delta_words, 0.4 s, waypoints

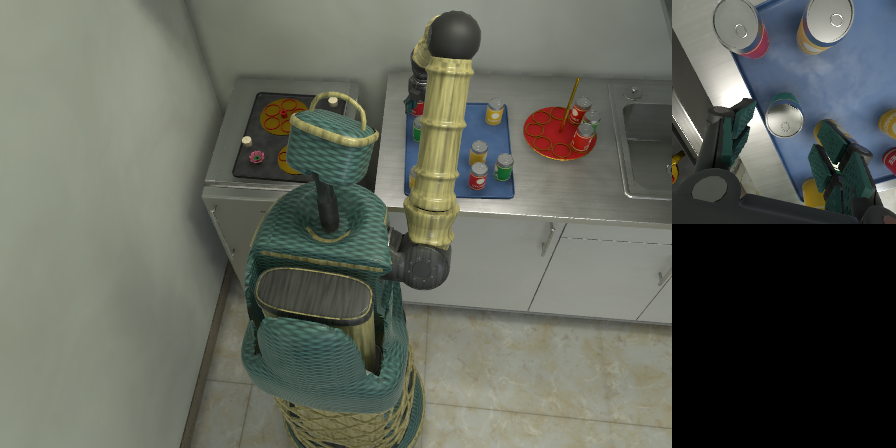R 169 1471 1390, 0 100 0, 73 0 -68, 72. Base. Camera 1602, -6 83 55, 100 8 0

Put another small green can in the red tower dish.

R down 38 cw 1
